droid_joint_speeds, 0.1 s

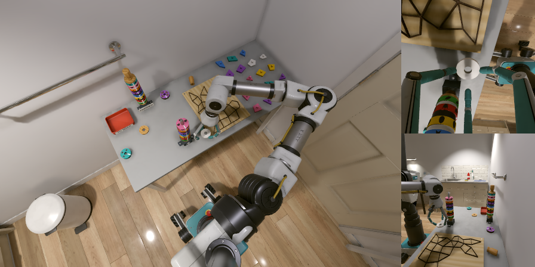R joints 123 81 -118 121 -80 77 68, 412 -271 823, 1 21 -98, -87 49 10, 55, tips 0 -35 200, 30 17 200, -29 16 200. Torso joints 225. Camera 162 -46 1720, 27 -23 -93, -64 -77 0

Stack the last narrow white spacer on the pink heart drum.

[0.29, -0.09, 0.45, -0.13, 0.43, 0.59, 0.09, 0.69, 0.000, 0.010, 0.000, 0.000, 0.000, 0.000, 0.000, 0.000, 0.000, 0.000]
